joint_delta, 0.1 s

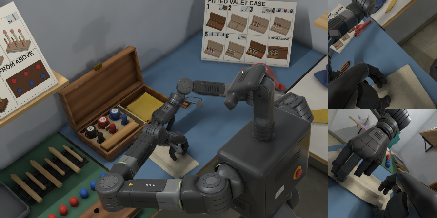R joints 60 31 -57 82 105 -62 -60, 509 -32 27, 0 35 -94, 0 94 35, 40, tips 15 19 124, 24 74 125, 6 74 125, -10 40 66, -22 39 60. L joints 82 34 -91 109 88 -50 -19, 394 -4 16, 0 0 -100, 0 100 0, 26, tips 15 -27 124, 24 -68 125, 6 -67 125, -10 -41 65, -21 -39 59. Torso joints 231. Base. Camera -484 926 1496, 51 -51 -69, -73 -68 -5

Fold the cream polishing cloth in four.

R500490494510487510518499t500500500i500500500m500500500r500500499l500500500 L500500499500499499500501t500500500i500500500m500500500r500500499l500500500 B500500500
